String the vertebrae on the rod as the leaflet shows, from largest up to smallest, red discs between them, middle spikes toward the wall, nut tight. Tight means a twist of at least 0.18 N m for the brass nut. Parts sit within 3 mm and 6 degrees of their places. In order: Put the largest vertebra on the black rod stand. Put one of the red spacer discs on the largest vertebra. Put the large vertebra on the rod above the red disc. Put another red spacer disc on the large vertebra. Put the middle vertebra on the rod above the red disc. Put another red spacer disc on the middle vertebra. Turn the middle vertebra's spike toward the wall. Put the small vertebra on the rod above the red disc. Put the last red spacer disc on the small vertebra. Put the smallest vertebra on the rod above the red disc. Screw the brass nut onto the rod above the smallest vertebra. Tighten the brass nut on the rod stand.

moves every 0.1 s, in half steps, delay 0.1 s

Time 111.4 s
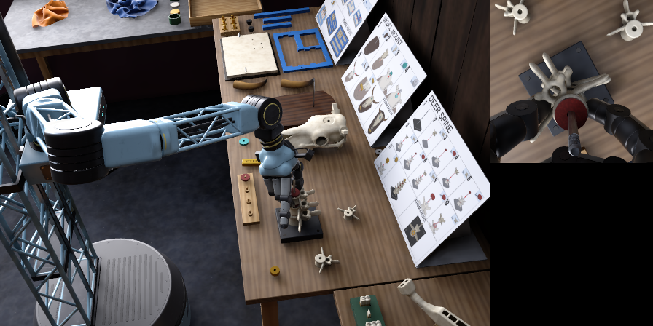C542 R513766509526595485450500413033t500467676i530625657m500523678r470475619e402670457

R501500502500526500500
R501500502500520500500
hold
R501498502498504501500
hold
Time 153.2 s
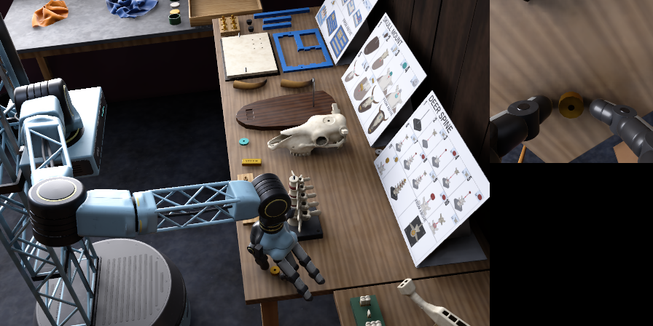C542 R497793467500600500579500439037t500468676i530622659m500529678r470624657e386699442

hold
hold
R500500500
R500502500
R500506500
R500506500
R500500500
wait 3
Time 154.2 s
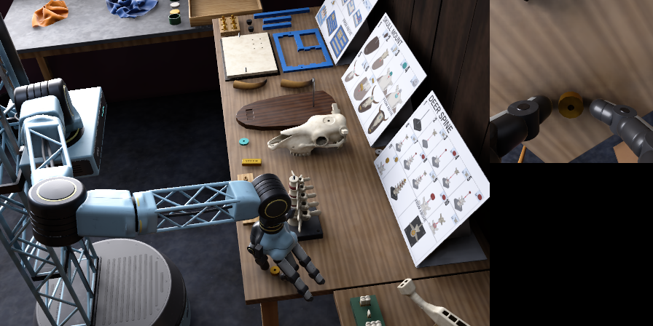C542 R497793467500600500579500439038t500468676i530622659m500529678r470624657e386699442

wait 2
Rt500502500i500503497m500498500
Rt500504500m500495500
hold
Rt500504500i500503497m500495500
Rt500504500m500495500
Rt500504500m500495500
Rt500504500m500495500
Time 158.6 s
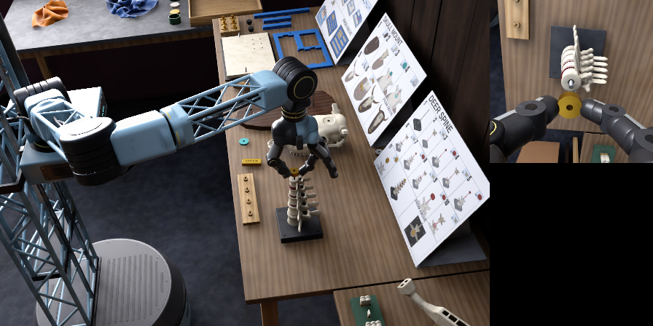C542 R515739506500600500599500513019t500476675i530594677m500518677r470594676e409674460

R500502509
R500504509
R499506507
R500506504
R500506500502500499500
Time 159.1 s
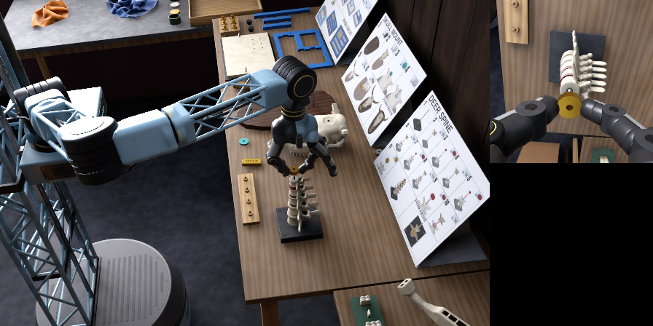C542 R515740508500600500599500513019t500476675i530594677m500518677r470594676e410674460

R500506500
R500506500
R500506500
R500506500
R500508500
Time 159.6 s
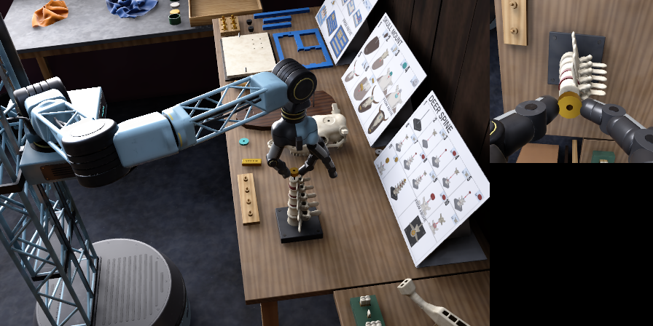C542 R515742508500600500599500513019t500476675i530594677m500518677r470594676e409675459

R498508501
R498506501
hold
hold
R500500500500510500500e502504499
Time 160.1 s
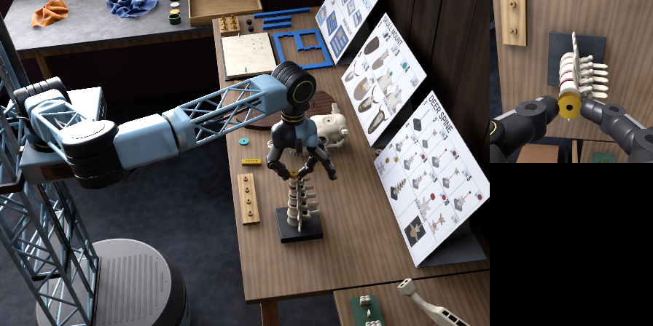C542 R515743508500600500599500513019t500476675i530594677m500518677r470594676e409676459

R500502500500524500500e503502501
R500502500500548500500
R500500500500572500500
R500500500500584500500t500510497m500488496
R500498500500586500500
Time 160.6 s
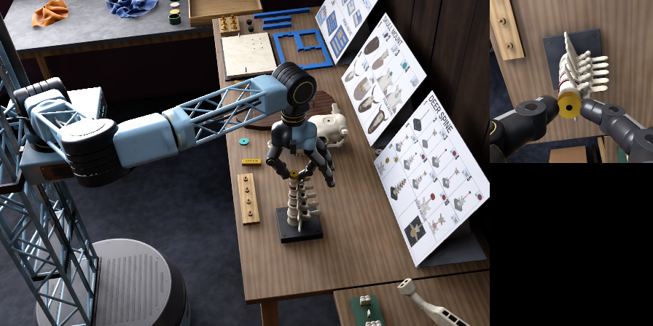C542 R514744508500600500598500481019t500476675i530594677m500518677r470594676e409674460

R502498499499586498500
R502500499499588498500e496478506
R502500499500588500500
R502500499500588500500
R502500499499588498500
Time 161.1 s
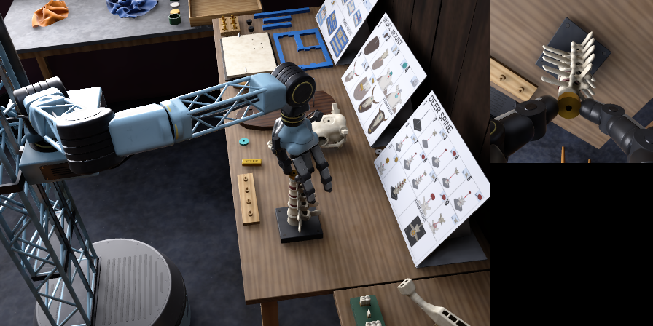C542 R514744508499600500549501413019t500475676i530594677m500517678r470594676e408666462

R502500499499590498500
R503500497499590498500
R503500497500590500500
R503500497499590498500
R503500497499590498500e498470516
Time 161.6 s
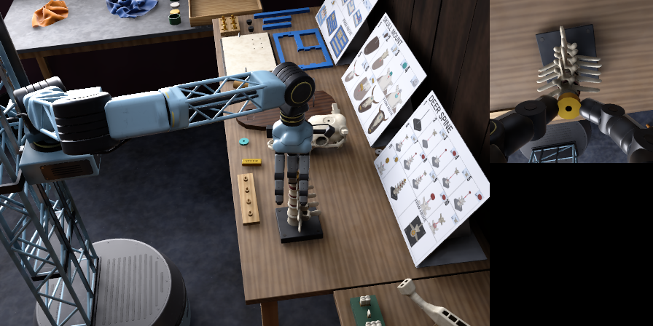C542 R514744508499600501471500404019t500475676i530594677m500517678r470594676e407657466

R501498497499590498500
R501500497500590500500
R501500497500592500500
R503500497498592501500
R502498495497590499500
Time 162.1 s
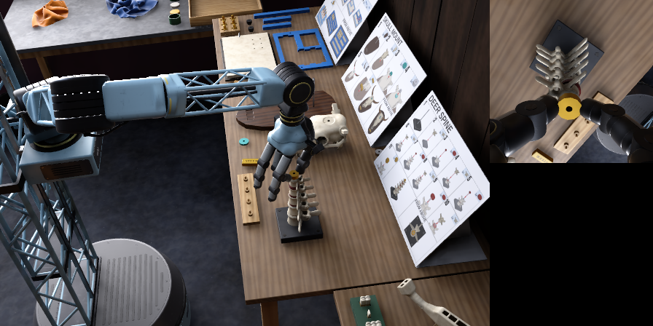C542 R514744509500600501415500448019t500476676i530594677m500518678r470594676e407651470

R500498496497590499500
R500498496499592498500e497470523
R500500496500592500500
R498500496500594500500
R498498496500594500500
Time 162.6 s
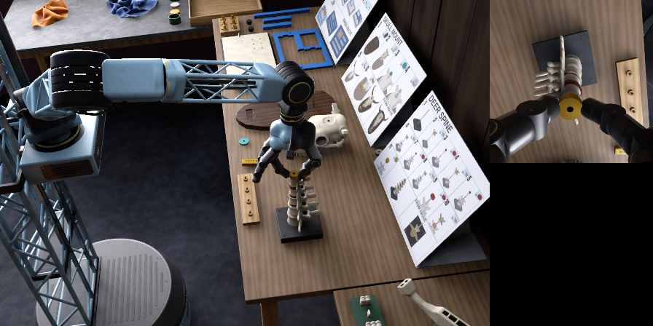C542 R514744509500600501404500527019t500477676i530594677m500519678r470594676e407642477

R498498496497594499500
R498498496498594501500
R498498496498594501500
R498500496500594500500
R498498496499596498500
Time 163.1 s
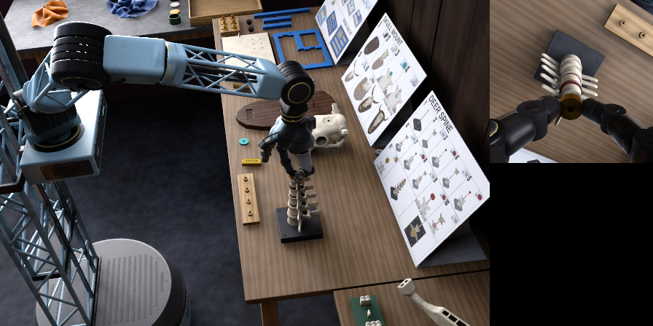C542 R514744509499600500457499590019t500477675i530594677m500519678r470594676e408633487

R499498498499598498500
R499498498498598501500e505474537
R499498498498598501500t500508497m500485495
R499498498500598500500
R499498498500598500500
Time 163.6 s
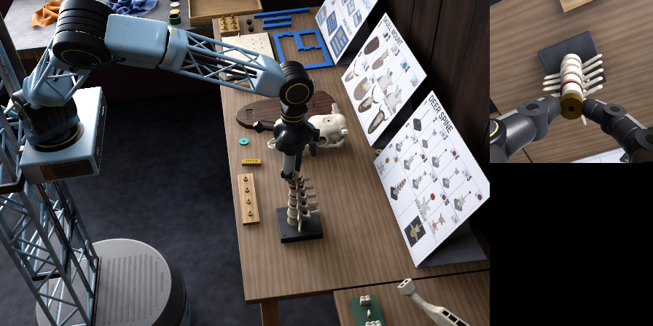C542 R514744509500600500541500591019t500477675i530594677m500520678r470594676e409626497

R501498497500598500500
R501498497498598501500
R501498497498584501500
R501498497500548500500
hold
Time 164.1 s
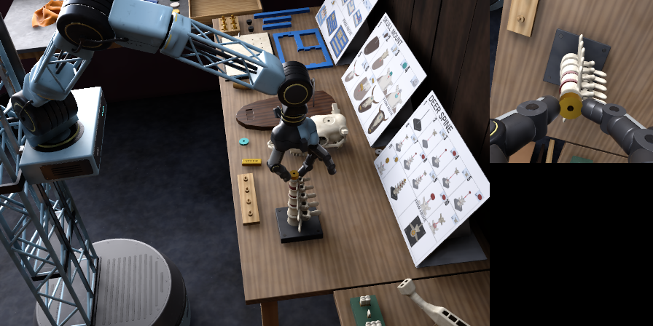C542 R515744508500600500597500524019t500476676i530594677m500519678r470594676e412621508

hold
R500500500500500500500
hold
hold
hold
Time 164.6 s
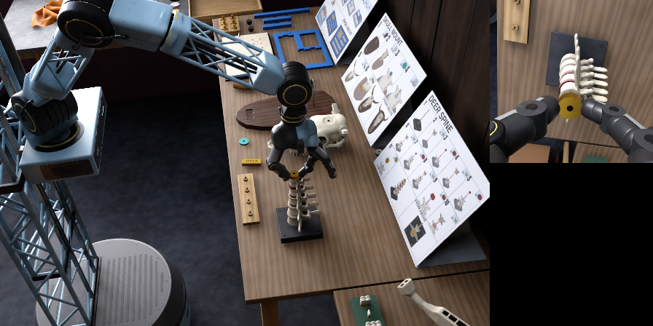C542 R515744508500600501598500521019t500476676i530594677m500519678r470594676e411621508

R500500500500500500500
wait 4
R500498500t500505498m500492497
R499498498498500501500t500501500m500499500
R499498498498494501500t500499500m500501500
R499498498500480500500
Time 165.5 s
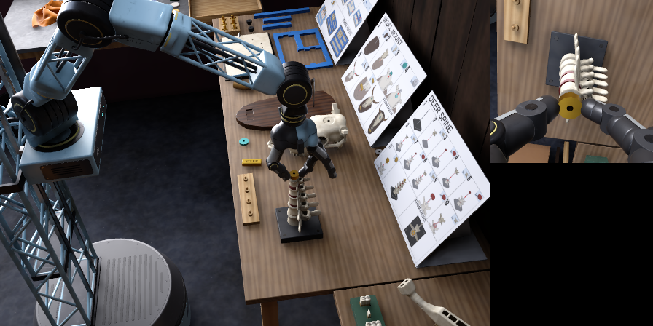C542 R515744508500600501598500521020t500476676i530594677m500519678r470594676e411621508

R499500498500448500500t500499500m500500499
R499500498500420500500t500499500m500501500
R500500500500406500500t500495500m500504500
R498500501500404500500t500494500i500515492m500508500r500515492
R498500501500404500500t500495500i500522487m500508499r500520489
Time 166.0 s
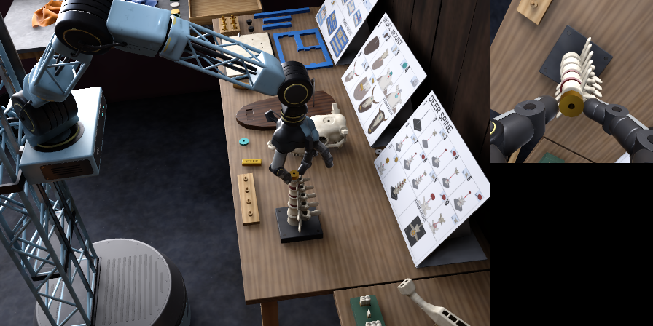C542 R515744508500600500575500566025t500474676i530594677m500523679r470594676e410623503

R500500500500404500500t500498500i500522486m500505499r500520488e494526457
R500500500501404502500i500516489m500501500r500516489
R500502500501404502500t500501500i500511492m500499500r500511491
R500500500500404500500m500498500r500508493
R500500500500404500500i500503497
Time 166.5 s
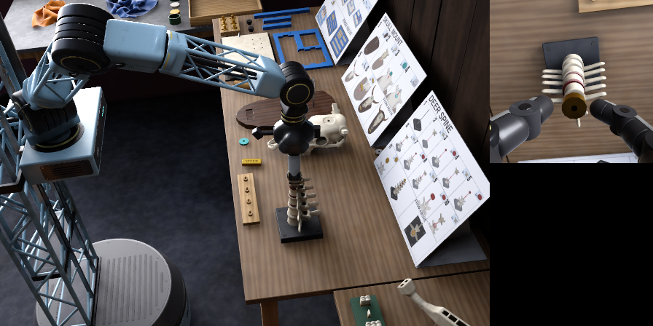C542 R514744508500600501498499600036t500470676i530621660m500529678r470621661e409629492

R500500500500404500500i500502498r500505496
R502502499500406500500
R500502500500406500500e498534461
R500500500500408500500
R500500500500408500500
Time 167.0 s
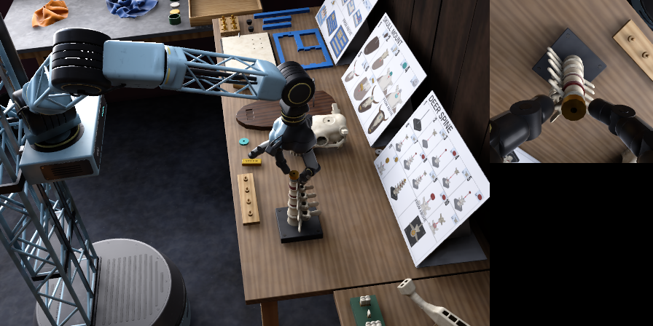C542 R514744508500600500423500564034t500470676i530624657m500528678r470623659e408637483

R501500502500408500500
R498500501501408502500
R500502500501410502500r500502498
R500502500500410500500
R500500500500408500500e498538470
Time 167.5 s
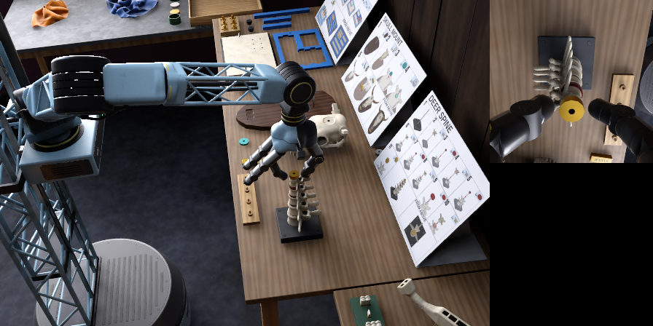C542 R515744508500600500402500478034t500470676i530624657m500528678r470623659e407647473

R498500501500408500500
R500500500500410500500r500503497
R501500502500412500500
R498500501501412502500
R500500500501412502500
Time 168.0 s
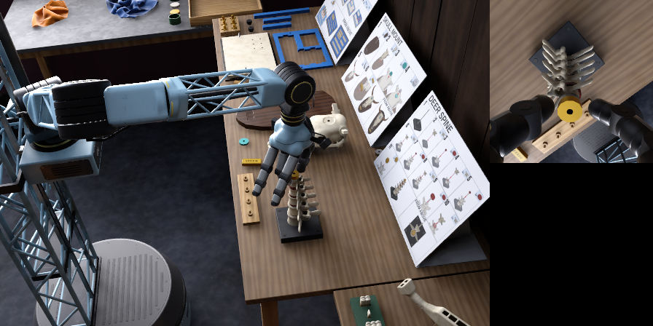C542 R514744508500600500443500418034t500470676i530624657m500528678r470623659e407655468

R500500500500412500500
R501500502500412500500
R501500502500412500500
R500500500501412502500e503538483
R498500501501412502500
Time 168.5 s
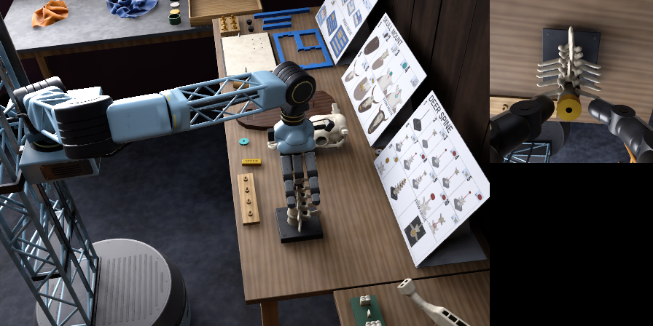C542 R515744508500600500519500402034t500470676i530624657m500528678r470622659e408663464

R500502500500412500500
R500500500500412500500
R500500500500412500500
R500500500501412502500
R500500500501412502500
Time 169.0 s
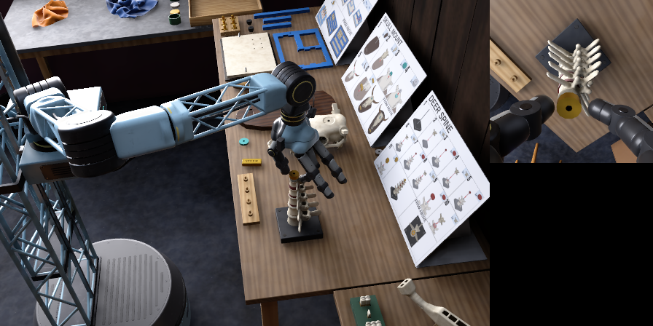C542 R514744508500600500584500445034t500470676i530624657m500528678r470622659e409671461

R500500500500412500500
R500500500500414500500
R500500500500414500500e506530493
R500500500498428501500
R500500500500460500500
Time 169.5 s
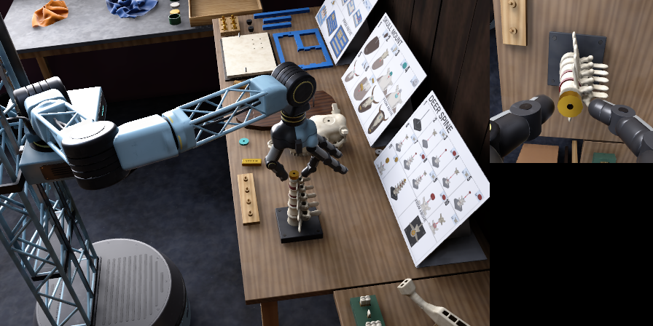C542 R514744508500600500598500521034t500470676i530624657m500528678r470622659e409677459

hold
hold
R500502500498500501500
hold
hold
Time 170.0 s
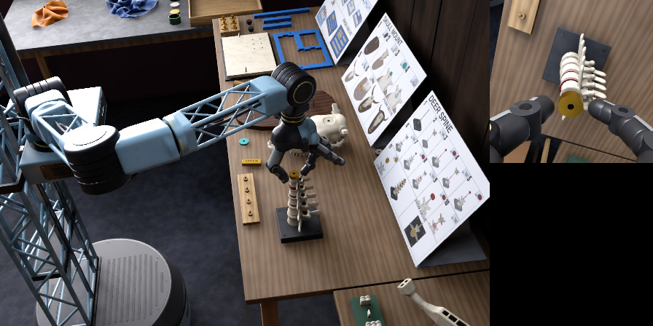C542 R514744508500600500592500538034t500470676i530624657m500528678r470622659e410679458

R498498501500502500500t500503500m500497500r500502498
Rt500505500m500495500
R500500500500504500500t500505500
R500500500500506500500t500505500m500495500r500503497
R500500500500510500500t500505500m500495500
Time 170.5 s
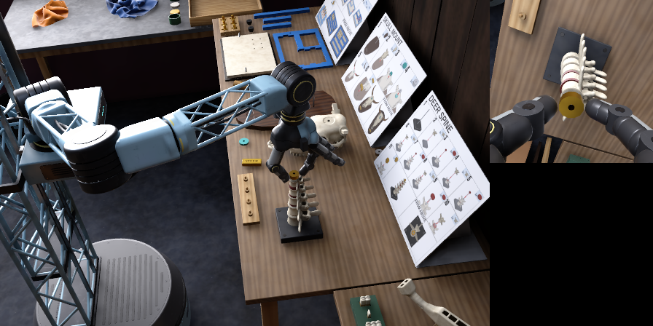C542 R514744508500600500593500537027t500474676i530624657m500524678r470621660e410679458

R500498500500516500500t500505500m500495500
R500500500500528500500t500499500m500499500
R501500502500544500500t500504498i500499501m500494497r500503497
R501500502500564500500t500509497i500493506m500487495r500499501
R501498502500580500500t500513495m500482493r500495504
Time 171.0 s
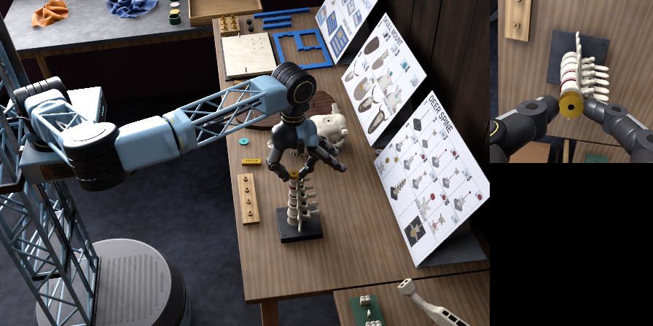C542 R514744508500600500599500516022t500476676i530624657m500521678r470621660e410677459

R500498500499586498500i500492506m500484494r500492506
R500498500499588498500i500492506r500492506e493480503
R501498502501588497500i500492506r500492506
R501498502502588499500i500492505r500492505
R503498501499588498500i500492505r500494504
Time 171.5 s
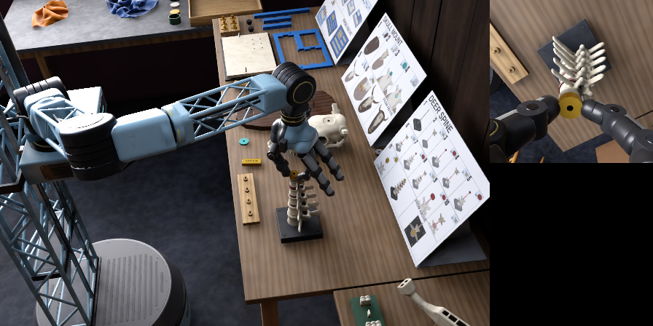C542 R514744508500600500578500438019t500477676i530612667m500519677r470611668e408670461

R503498501499588498500i500492505r500498501
R503498501499588498500i500492505r500497502
R504498500500588500500i500492505
R504498500500588500500
R504498500499590498500e497472512
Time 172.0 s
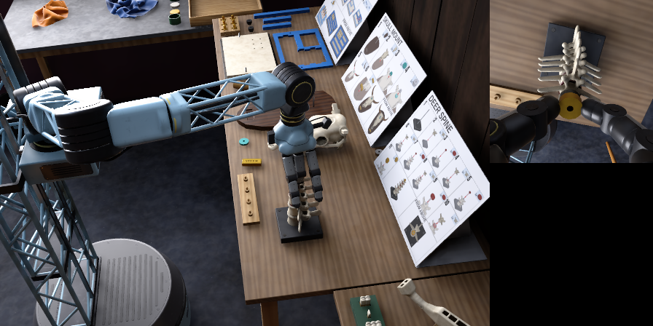C542 R514744508499600500518500402019t500477676i530601674m500519677r470605672e408663464

R504498498499590498500
R504498498499588498500
R504498498499588498500
R505496498499588498500
R505498498499590498500
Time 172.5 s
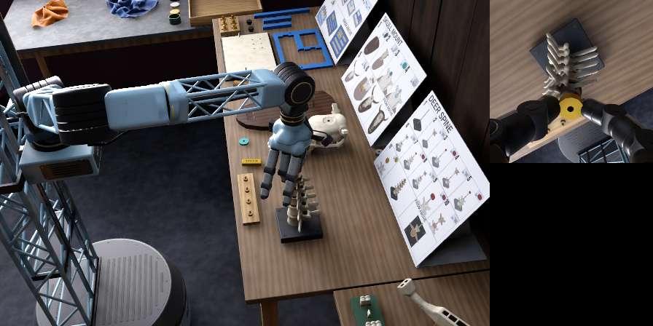C542 R514744509500600500442500418019t500477676i530598676m500519677r470603673e407655468

R505498496499592498500
R503498497500592500500
R502498495500592500500
R502498495499592498500e501468526
R502496495497592499500
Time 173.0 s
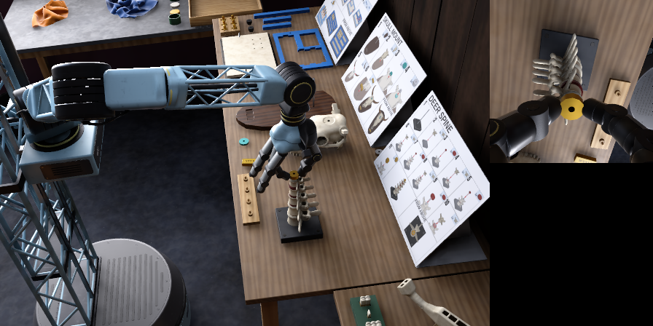C542 R514744509500600501400500495019t500478675i530598676m500520678r470603673e407644475

R502496495498592501500
R500498496500594500500
R500498496499596498500
R499496494497596499500i500501499m500482493
R500496496497596499500
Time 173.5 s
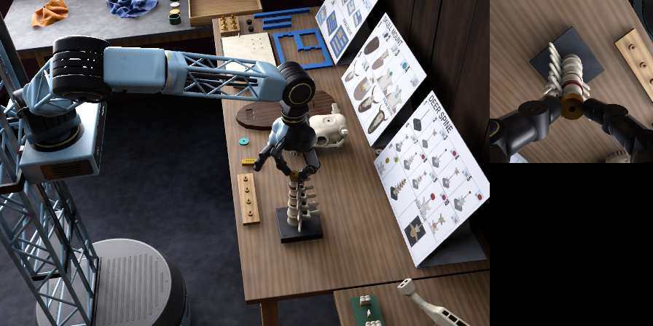C542 R514744509500600501424499565019t500479675i530598676m500521678r470603673e408637482

R498496496499596498500e501472532
R498496496500596500500t500510497i500498500
R498498496500594500500
R498496496498594501500i500497501
R499496498497596499500
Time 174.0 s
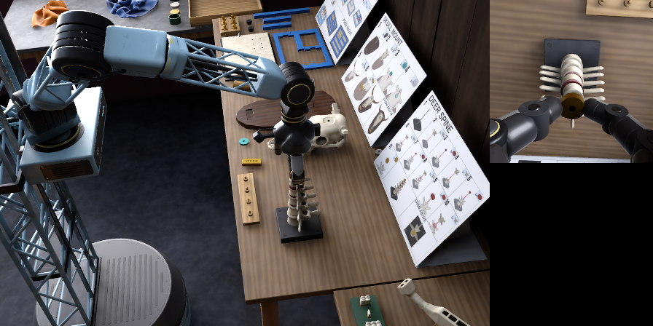C542 R515744508500600501500499600019t500479675i530597675m500521678r470603673e409630491

R499496498499596498500
R499496498500596500500
R499496498500596500500
R499496498500596500500
R500496500499596498500
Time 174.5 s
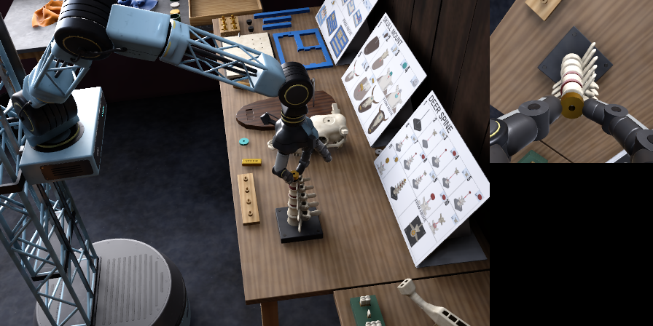C542 R514744508500600500576500565019t500479676i530595676m500521678r470603673e410624502

R500496500500574500500e505488526
R500496500500538500500
hold
hold
R502496499498502501500t500508497i500499500m500487495
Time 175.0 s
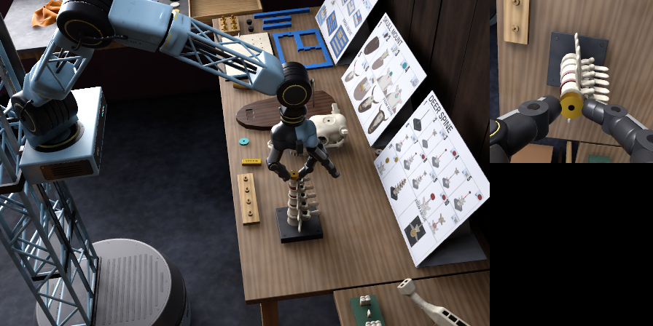C542 R514744508500600501598500518019t500478676i530595676m500520678r470603673e411621508

Rt500503499i500499500m500495499e503496512
R500496500500494500500t500499500i500501500m500501500
R500496500500480500500i500501500
R499498498500450500500m500501500
R500500500500420500500t500499500m500501500
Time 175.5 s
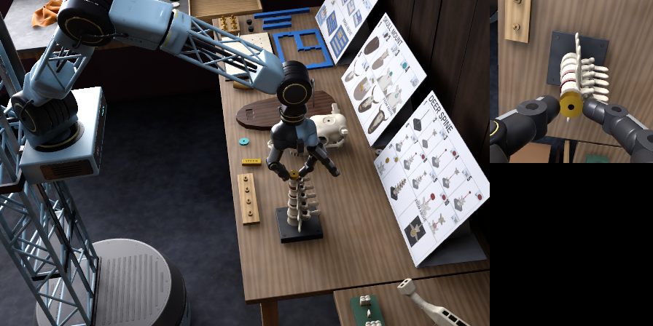C542 R514744508500600500597500523022t500476676i530596676m500522678r470603673e411621508

R500502500500404500500t500497500m500503500
R500502500500402500500t500493499i500509495m500506499r500507495
R500502500501404502500t500494499i500517491m500506499r500511492
R500500500501404502500t500496500i500517490m500504500r500516489
R500500500500404500500t500499500i500516489m500501501r500514490
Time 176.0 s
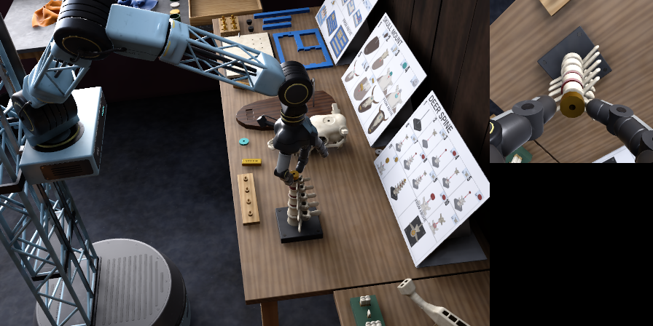C542 R514744508500600500544500590034t500471676i530607670m500527677r470610668e410626498

R500500500500404500500i500513490r500511492e493528455
R499500503500404500500i500511492m500499500
R500502500501404502500r500503497
R500500500501402502500i500503497
R500500500500404500500
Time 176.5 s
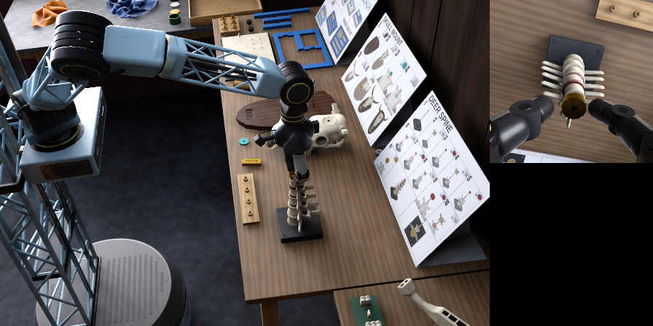C542 R514744508500600500467500594034t500470676i530623658m500528678r470623658e408632489

R500500500500406500500i500501499
R500500500500408500500
R501500502501408502500
R498500501501408502500
R500500500500408500500
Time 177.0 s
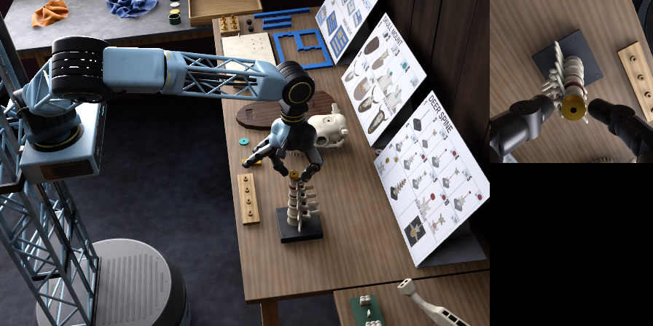C542 R514744508500600500407500537034t500470676i530625657m500527678r470624657e407639480

R500502500502408499500e498540466
R501500502501408502500
R500502500501408502500
R501500502500408500500
R498500501500410500500
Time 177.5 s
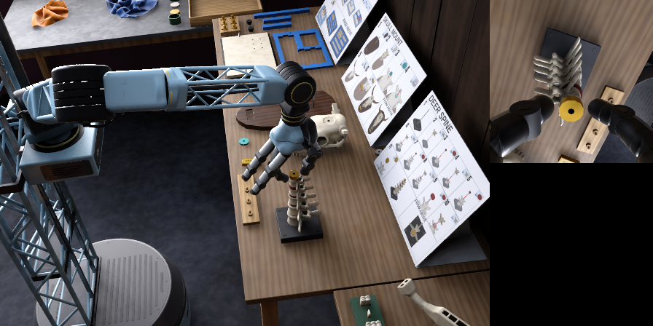C542 R514744508499600500414500448034t500470676i530625657m500527678r470624657e407650471

R500500500500410500500
R500500500500412500500
R500500500500412500500
R498500501501412502500e504538479
R501500502501410502500
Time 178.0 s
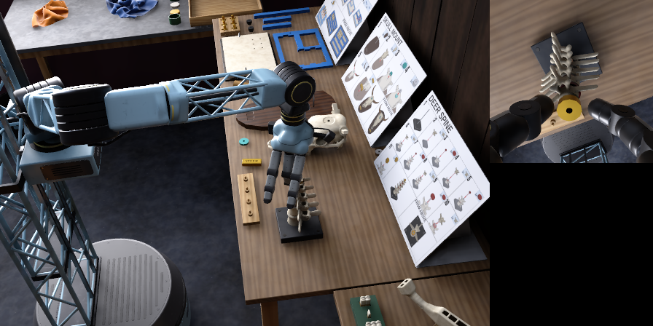C542 R514744508500600500470500404034t500470676i530625657m500527678r470624657e407657467

R500502500501412502500
R500500500500412500500
R498500501500412500500
R500500500500410500500
R500500500501412502500
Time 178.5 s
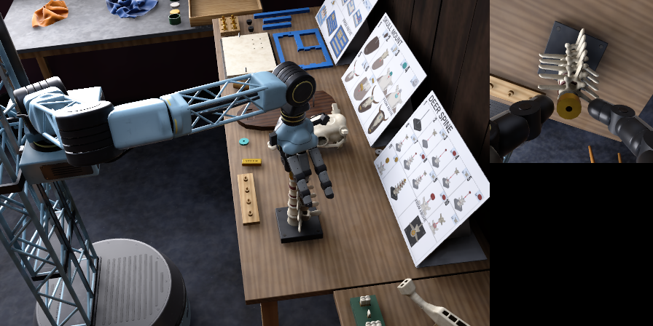C542 R514744508500600500548500412034t500470676i530625657m500527678r470624657e408665463

R500500500501412502500
R500500500500412500500
R500500500500412500500e504532489
R500500500500414500500
R500502500501416502500
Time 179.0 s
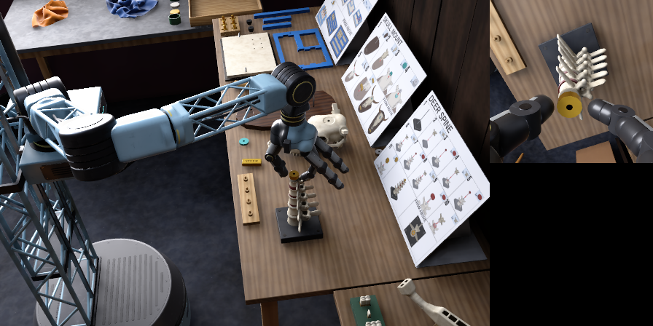C542 R514744508500600500597500474034t500470676i530625657m500527678r470624657e409673460

R501500502500416500500
R499500503500424500500
R500500500498456501500
R500498500498486501500
hold
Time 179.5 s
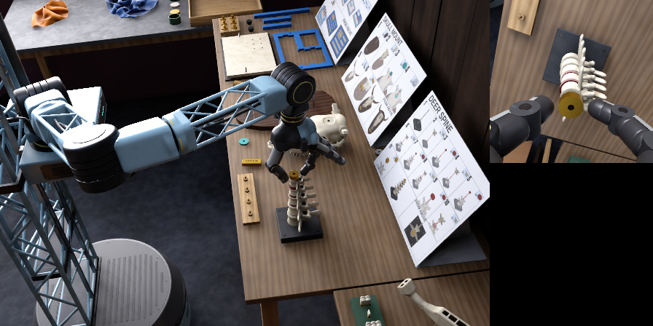C542 R514744508500600500592500538034t500470676i530625657m500527678r470624657e410678458

hold
R499500498t500502500m500498500
R499502498500502500500t500505500m500495500
R500502500500504500500
R500500500500506500500t500505500m500495500
R500500500500510500500t500505500m500495500
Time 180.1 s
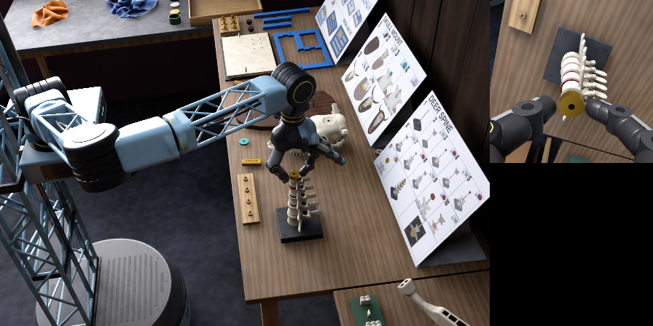C542 R514744508500600500593500537027t500473676i530625657m500524678r470624657e410678459

R498500501500516500500t500505500m500495500
R500500500500528500500t500501500m500499500
R500498500500544500500t500503499i500498502m500494498r500499501
R500500500500564500500t500507497i500493506m500487495r500493506e499492503
R498500501500580500500t500511496m500482493
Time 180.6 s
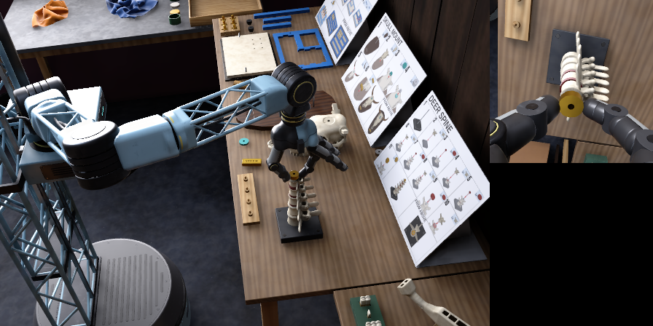C542 R514744508500600500599500517022t500476676i530625657m500521678r470624657e410676459

R501500502499586498500t500511496i500492506r500492506
R501498502499588498500t500512496i500492506r500492506
R501498502501588497500i500492506r500492506
R501498502502588499500i500492505r500492505
R503498501500588500500i500492505r500492505
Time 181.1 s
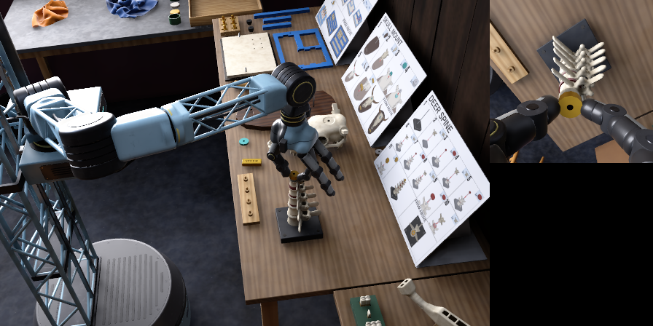C542 R514744508500600500583500444019t500477676i530613666m500519677r470613666e409670461

R503498501500588500500i500492505r500492505
R503498501499588498500i500492505r500492505
R504498500499590498500i500492505r500492505e496474511
R504498500499590498500
R504498498499588498500
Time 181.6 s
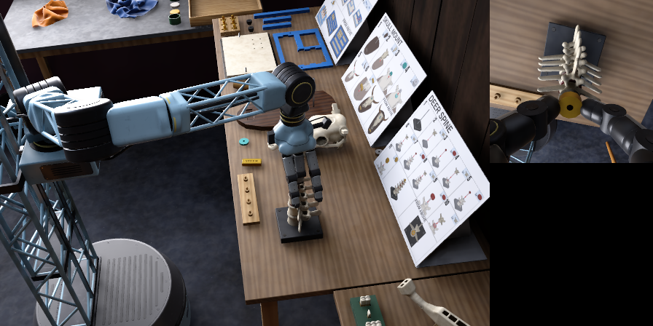C542 R514744508499600500518500402019t500477676i530601674m500519677r470601674e408663464

R504498498499588498500
R505498498499588498500
R505498498499588498500
R505498498499590498500
R505498496500592500500
